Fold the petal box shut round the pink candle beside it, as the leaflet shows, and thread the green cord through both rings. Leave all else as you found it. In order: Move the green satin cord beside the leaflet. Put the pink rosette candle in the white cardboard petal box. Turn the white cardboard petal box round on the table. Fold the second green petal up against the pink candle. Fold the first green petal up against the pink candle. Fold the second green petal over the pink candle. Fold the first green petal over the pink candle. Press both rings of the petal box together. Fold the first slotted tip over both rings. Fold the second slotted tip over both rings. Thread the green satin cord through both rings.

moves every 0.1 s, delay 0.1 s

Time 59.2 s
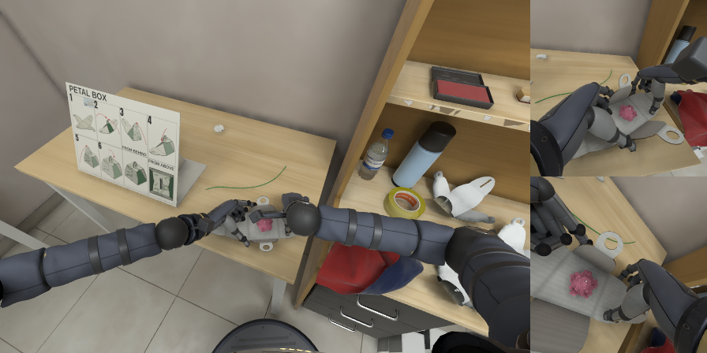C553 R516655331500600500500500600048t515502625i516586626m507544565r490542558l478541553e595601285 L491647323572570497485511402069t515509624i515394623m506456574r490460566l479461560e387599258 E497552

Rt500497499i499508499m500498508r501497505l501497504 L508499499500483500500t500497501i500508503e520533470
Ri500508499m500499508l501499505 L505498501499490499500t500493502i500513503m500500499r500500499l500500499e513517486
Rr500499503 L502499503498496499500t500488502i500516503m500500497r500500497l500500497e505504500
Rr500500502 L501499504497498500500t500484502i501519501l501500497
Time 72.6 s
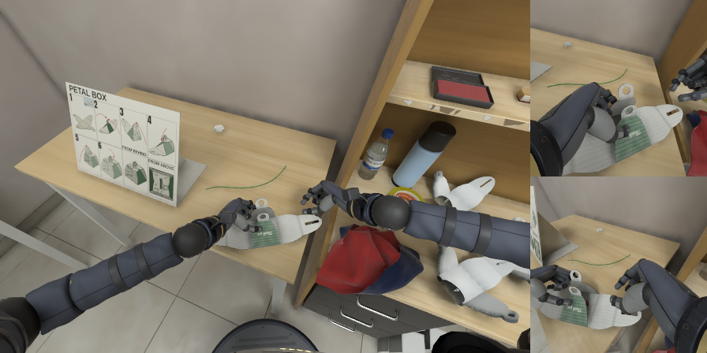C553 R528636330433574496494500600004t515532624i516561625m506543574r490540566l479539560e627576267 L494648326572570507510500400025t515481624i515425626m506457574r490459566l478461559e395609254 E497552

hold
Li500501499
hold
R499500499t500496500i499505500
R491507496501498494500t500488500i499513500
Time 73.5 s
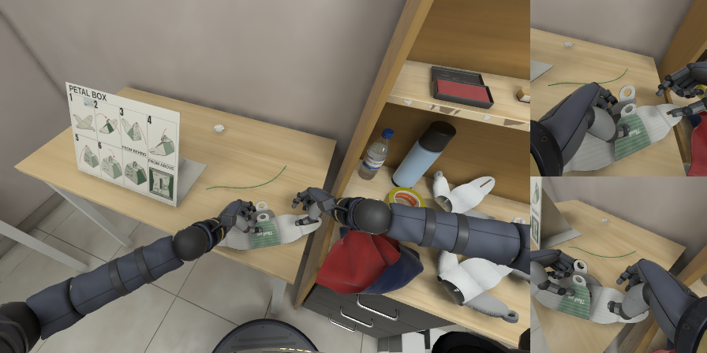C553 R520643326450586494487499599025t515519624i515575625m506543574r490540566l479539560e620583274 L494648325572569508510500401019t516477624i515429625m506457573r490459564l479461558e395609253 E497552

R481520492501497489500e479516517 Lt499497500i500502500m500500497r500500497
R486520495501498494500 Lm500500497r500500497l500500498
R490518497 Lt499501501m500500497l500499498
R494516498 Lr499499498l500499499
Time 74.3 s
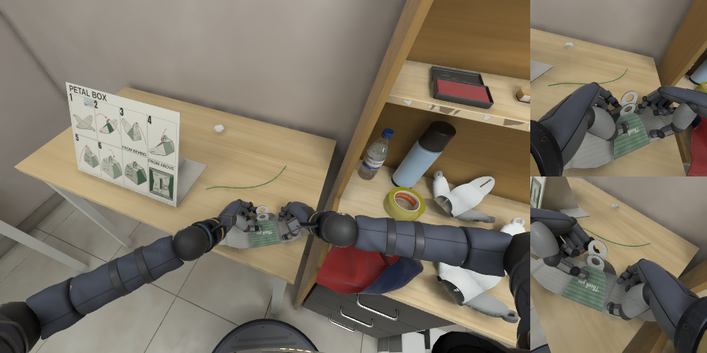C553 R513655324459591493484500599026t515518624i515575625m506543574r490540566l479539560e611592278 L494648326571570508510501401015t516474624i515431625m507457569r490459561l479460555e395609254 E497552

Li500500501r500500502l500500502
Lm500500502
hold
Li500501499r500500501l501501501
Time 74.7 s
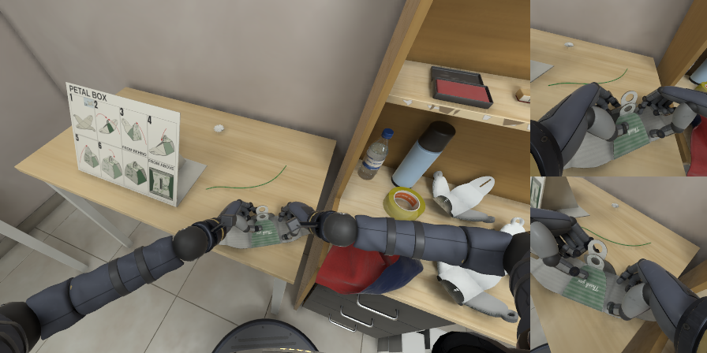C553 R513655324459591493484500599026t516518624i515575625m506543574r490540566l479539560e611591279 L494648326571569508510501401017t515475624i515430625m507457572r490459564l479461558e395609254 E497552

Ri499500501 Lm500500501
hold
L500500500500499500500t500502500i500499500m500500501r500500501
Rt498501500 L500500498501499500500t500506500i500495500m500500502l500500501
L500500496502499500500t500510500i500492500r500500502
L500500495503498501500i500493500l500500501
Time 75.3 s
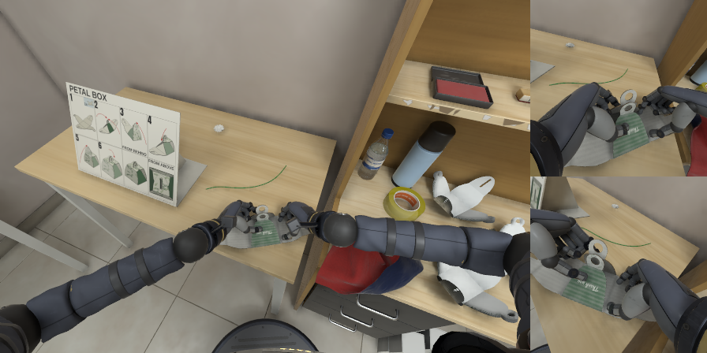C553 R513655324459591494484500599026t515518624i515575626m506543574r490540566l479539560e611592278 L494648325571569510511502401024t515480624i515425625m507457574r490459565l479461559e395610252 E497552

L499500495503498501500i500495500
Rt499501501i500501500 L499500494503498500500
L500501494503498500500
L500501494503498501500
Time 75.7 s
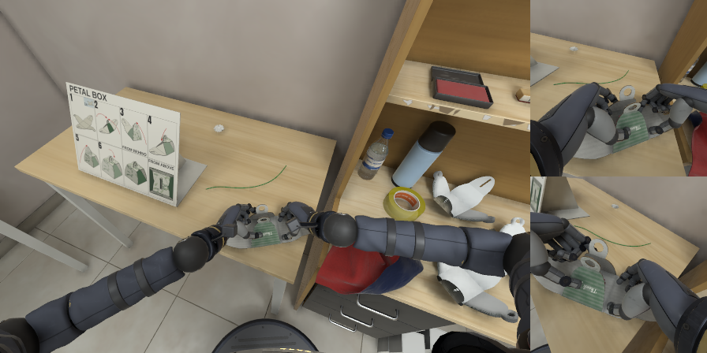C553 R513655324459591493484500599025t515518625i515575626m506543574r490540566l479539560e612592278 L494648322570570515514507401032t515485624i515419625m507457574r490459566l479461559e396613247 E497552

Rt498501500 L500500495503498501500i500501500
L500500496503499500500i500502500
L500501497t500499500i500501500
Lt500494500i500505500m500500499r500500499
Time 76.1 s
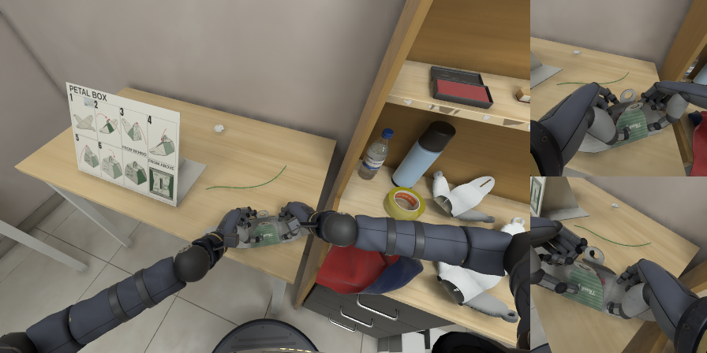C553 R513655324459591493484500599025t515518625i515575626m506543574r490540566l479539560e611591279 L494648320570569519516511402032t515485624i515419625m507457574r490459566l479461559e397614243 E497552

Ri500500499 Lt500490499i500509499m500500497r500500497l500500498
Lt500487499i501513499l501500497
Lt500488498i501512498m500500497r500500497
R500506500 Lt500488498i501512498m500500497r500500497l501499497
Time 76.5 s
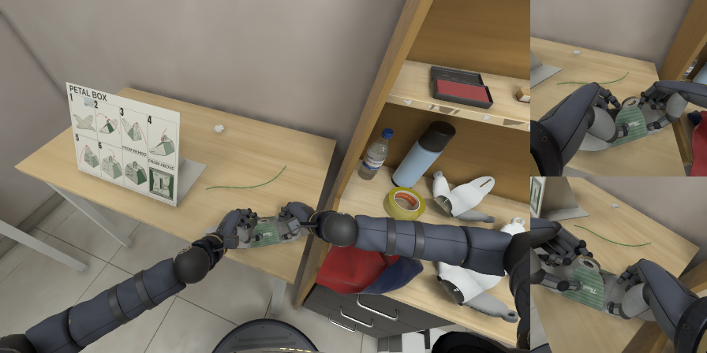C553 R513655324459591493484500599025t515519625i515575625m506543574r490540566l479539560e611591279 L494648320570569519516511402018t515476623i516428625m507457571r490459563l479461557e397614243 E497552

Ri500500501 Lt501488498i501511498m500500497
Li501511498m500500497r500500497l500500498
Lt500489498i501511498m500500497r500500497l500500498
Rt497500500 Lm500500497l500500498
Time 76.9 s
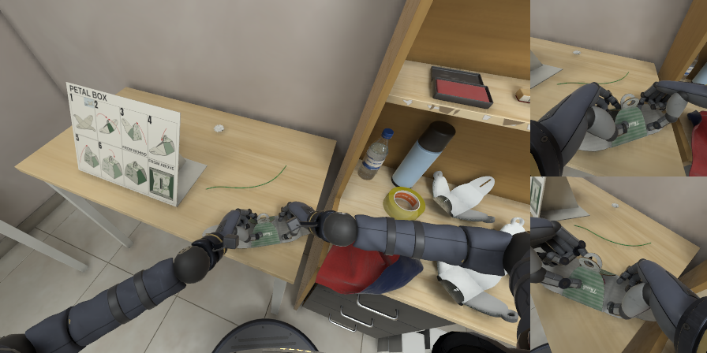C553 R513655324459591493484500599025t516518625i515575626m506543574r490540566l479539560e611591279 L494648320570569519516511402014t516473624i516432624m507457567r490459560l479461554e397614243 E497552

Lt500492498i501506499m500500497r500499497l500499498
Rt497500499 Lt499495499i500503500m500500497l500499498
Lt500497499i500501500m500499498
Ri500500499 Lt499498500i499499500m500499500r499499500l500499500
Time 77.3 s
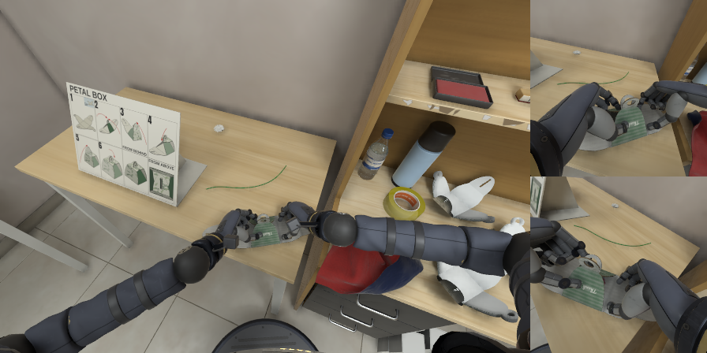C553 R513655324459591494484500599026t515518624i515575626m506543574r490540566l479539560e611592279 L494647320570569519516511402014t516473624i516432625m507457564r491459557l479459552e397614243 E497552

Lt500499500m500499502l500500501
L500501502499499500500t500499500m500500501r500500501
L499501503498499500500t500500499i501500500m500501500r501501500l500501500
Rt499500501m500500499r500500499l500500499 L499501503497500500500t500501500i501499500m500501499l500500499
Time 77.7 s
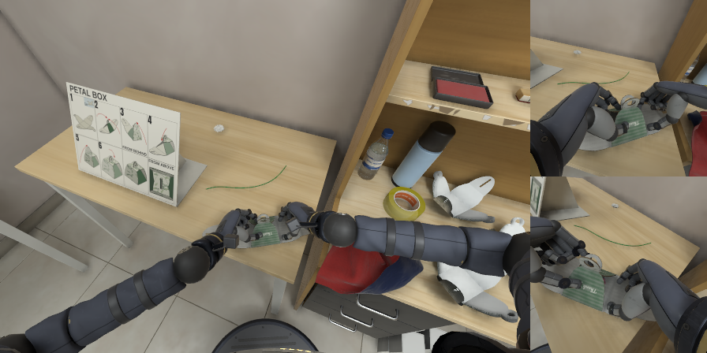C553 R513655324459591493484500599026t515518624i515576625m506543574r490540566l479539560e611592279 L494647320570569519517510402017t516475624i515431625m507456565r490459558l478459553e397614243 E497552

L500501503497500499500t500502500i501497500r500500499
L500501503497500499500t500502500i500497500
Rt499500500m500500499r500500499l501500499 L500500502497500499500
hold
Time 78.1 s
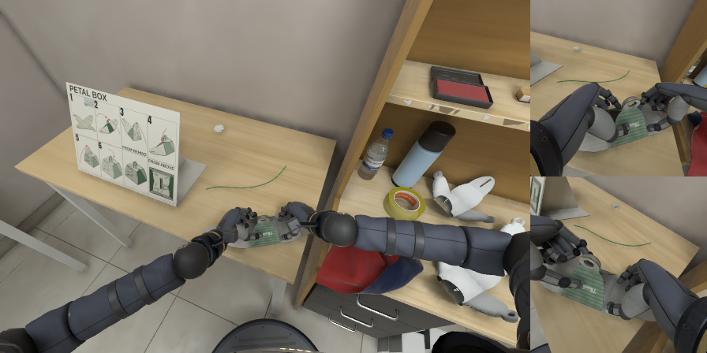C553 R513655324459591493484500599026t516518624i515576625m506543573r491540565l479539559e611591279 L494648321570569515517505402021t516478624i516428625m507457564r490459557l478459552e396613245 E497552

L500500500499500500500
Li500499500
L500501501
Rt499502500i500498500
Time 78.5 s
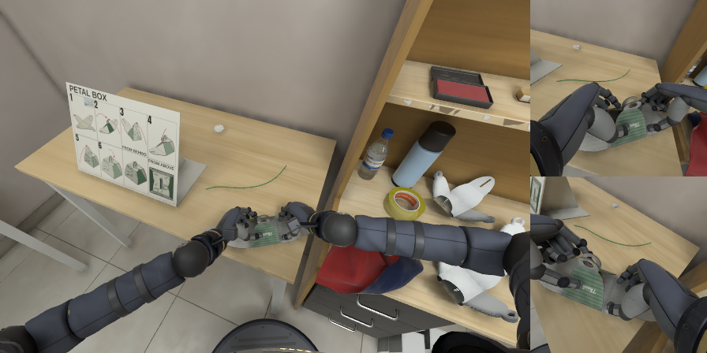C553 R513655324459591493484500599026t516518624i515575625m506543573r491540565l479539558e611592278 L494647321570570515517504401022t516478624i516427625m507457564r490459557l478459552e396613246 E497552

R500496500500500501500t499503500m500500499r499500499l500500499 Li499501500
R501486500499500504500i500497500m500500498r499501498l500501498 Lt499499500
R498475501500501506500
R496471500500501507500t500502500i500498500m500500498r500501498
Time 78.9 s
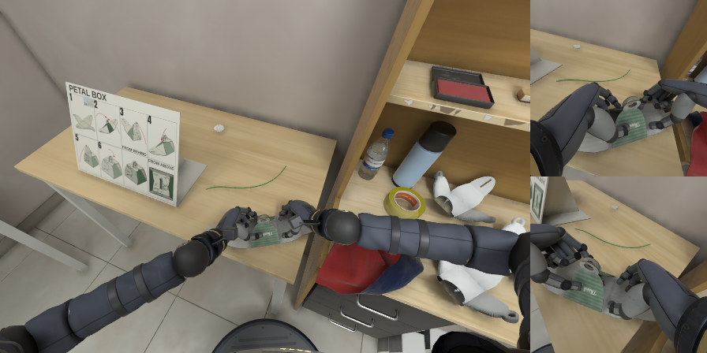C553 R513649323455589493484500599022t515521624i515573625m506543571r490541563l479540557e614589277 L494648321570569515517504401021t516478624i515427625m507457564r490459557l478459552e397613245 E497552

R492471499499500508500t500501501i500500501m500500503r500499503l500499503e506489503
R489472500499500508500t500503501i500497501
R486477499499500507500t500501500i500499500 Li501501501
R483483498498500507500t500504499i500496499m500501500r500500499l500500499
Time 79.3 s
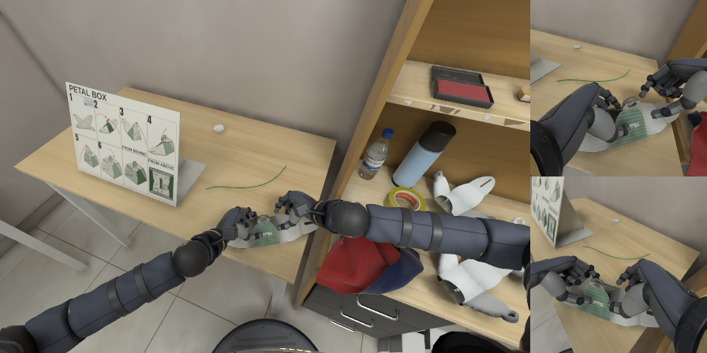C553 R508638323446584492485500599019t515523625i515571626m506543573r490540566l478539560e615586279 L494647321570569515517504401021t516478624i515427625m507457564r490459557l478459552e397613245 E497552

R480489497499499507500m500501501r500501500l501500500
R480494497499500506500t500504500i500496500m500500499r500501499l501500499
R487498498t500503500m500500498r500501498l501500498 Li500501499
R495500499500500501500i500498500m500500497
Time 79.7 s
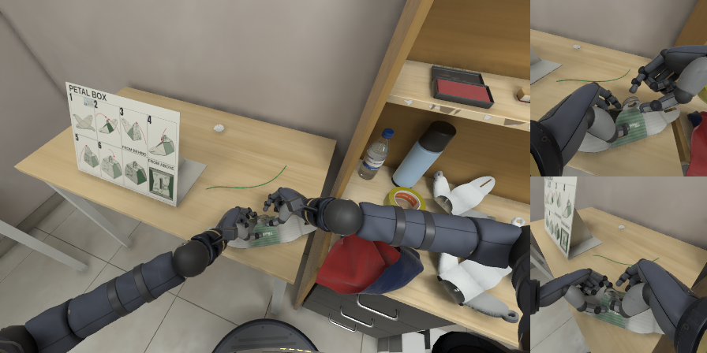C553 R500634322439579490484500599014t516527624i516568625m506543572r490541565l479539558e611590280 L494647321570570515517504401021t516478624i516428626m507457564r490459557l478459552e397613245 E497552

Rt499498500i499501500m500500502r500500502l500500501 Li500501499
Rm500500502r500500502
hold
Rm500500501r500500501 Lt501500500
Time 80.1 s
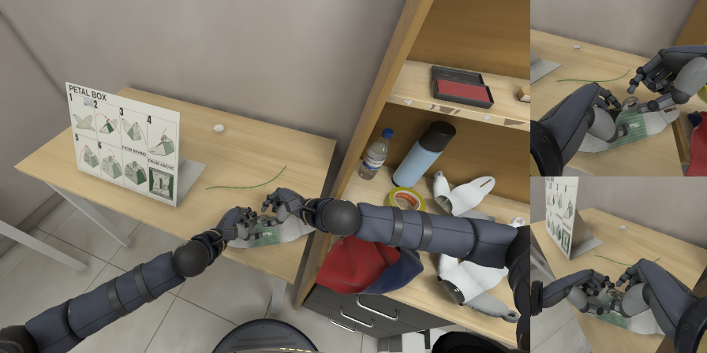C553 R500634322439579490484500599016t515525624i515569625m506543573r490541565l479539559e611590280 L494647321570570515517504401021t516478624i516428625m507457564r490459557l478459552e397613245 E497552

Rt500504500i500497500 Li500501500
R499501500i500496500
R499502500t500504500
Rt500504500i500496500
Ri500496500
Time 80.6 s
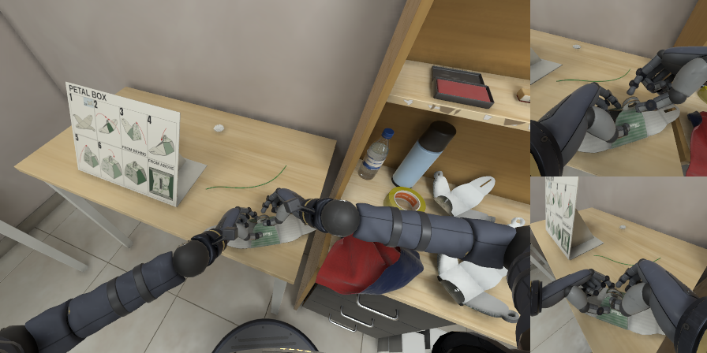C553 R500635322439579490484500599010t515529624i515565625m506543574r490541566l479539559e611590280 L494647321570570515517504401021t516478624i516428625m507457564r490459557l478459552e397613245 E497552

Rt500503500i500496500 Lt499500500
Rt500503500i500496500
Rt500503500i501496500
Rt500503500i501496500 Lt500499500
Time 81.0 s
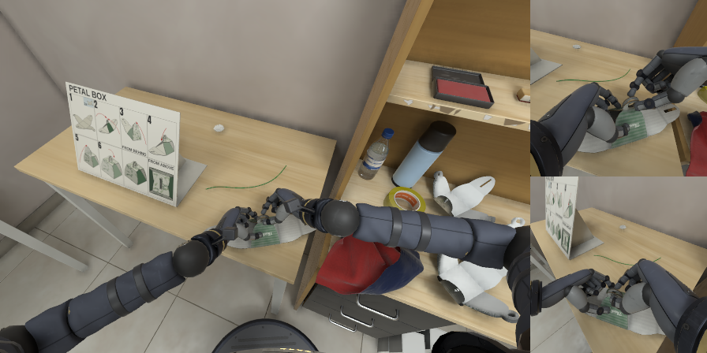C553 R500635322439579490484500599004t515533624i516561625m506543574r490541566l479539559e611590280 L494647321570570515517504401021t516478624i516428625m507457564r490459557l478459552e397613245 E497552

Rt500503500i501496500
Rt500504500i500496500
Ri500496500
Rt500504500i500496500
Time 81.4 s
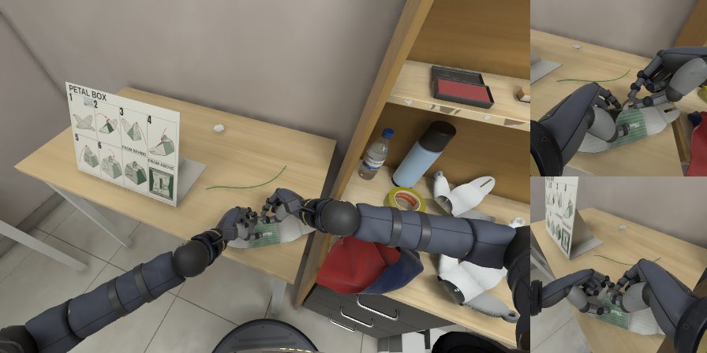C553 R500635322439579490484500599000t515537624i516556625m506543574r490541566l479539559e611590280 L494647321570570515517504401021t516478624i516428625m507457564r490459557l478459552e397613245 E497552

Rt500504500i501495500
Rt500504500 Lt499506500i499494500m500500502r500500502l500500502
Rt500503499i501496498m500500499r500500499 Lt499512500i499489500m500500506r500501504l500501503
R500499500m500500497r500500497l500500498 Lt499512500i499488500r500501503
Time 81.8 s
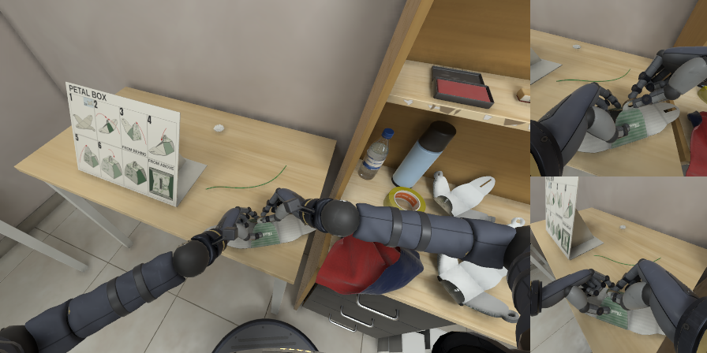C553 R500635322439579490484500599000t515538625i517554626m506543574r490541566l479539559e611590280 L494647321570570515517504401027t515482624i515423625m507457566r490459559l478460553e396613245 E497552

Rt500503498 Lt500507500i500495500m500500506r500501506l501501505
Rm500500497r500500497l501500497 Lt500502500m500500505
R500500500m500500497r500500497l501501498 L500499500l501501504
Lr500500502l500500502
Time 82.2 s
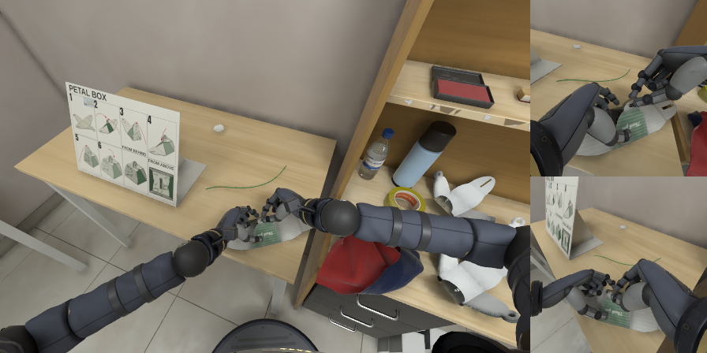C553 R500635322439579490484500599000t515538624i517554625m506543570r490541562l479539556e611590280 L494647321570569515517504401037t515489624i515418625m507457573r491460565l479461558e397613245 E497552

hold
R500499500 Ll500500501
hold
R500498500
hold
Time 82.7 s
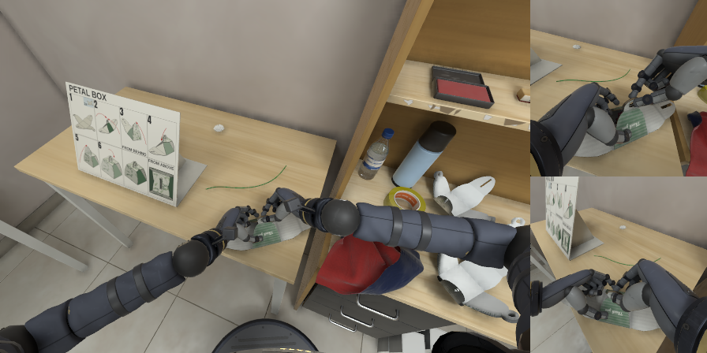C553 R500634322439579490484500599000t515538624i517554625m506543569r490541561l479540556e611590280 L494647321570570515517504401037t515489624i515418625m507457574r491460566l479461560e396613245 E497552

hold
R500499500
hold
Rt502503499r500501499l500500499
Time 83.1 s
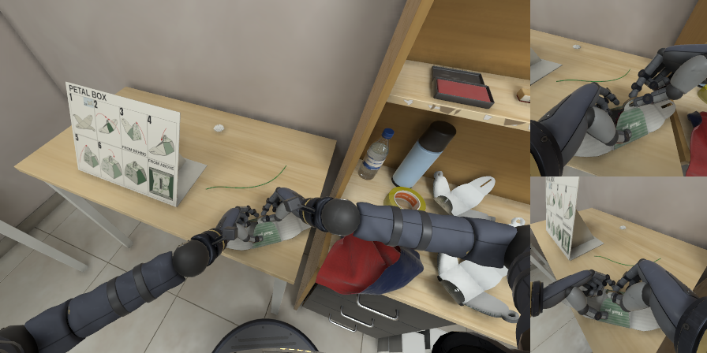C553 R500634322439579490484500599000t515538624i517554625m506543569r490541561l479540556e611590280 L494647321570570515517504401037t515489624i515418625m507457574r491460566l479461560e396613245 E497552

hold
L500499500t500495500i500505500
L500493500499500498500
L499488500499499497500i500505500
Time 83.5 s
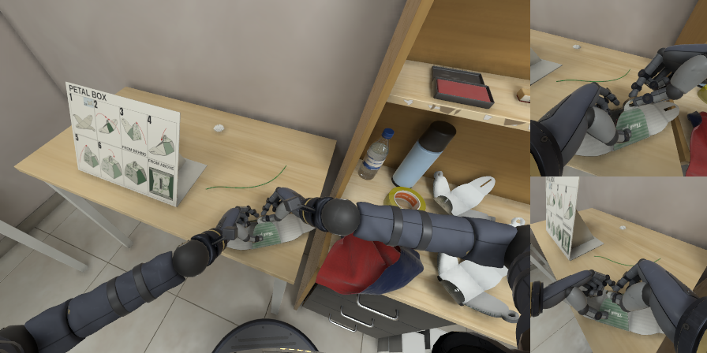C553 R500634322439579490484500599000t516538624i517554625m506543569r490541560l479540555e611590280 L494646321571569514517503401032t515486624i515421625m507457574r491460566l479461560e396613246 E497552

L499486500499499496500t500496500i500505500
L500486499499499496500
L501486500499499497500t500497500i500504500
L501488500499499497500t500497500i500504500
